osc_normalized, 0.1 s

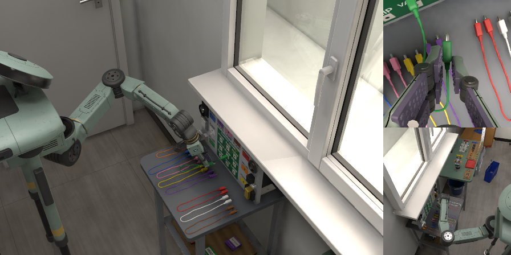R 726 -219 873, 33 -17 -93, -45 -89 0, 11. Base. Camera -64 -1390 2361, 39 63 -68, 84 -54 -1

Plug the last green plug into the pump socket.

[0.061, 0.126, -0.039, -0.009, -0.008, 0.100, 1.00, 0.000, 0.000, 0.000]
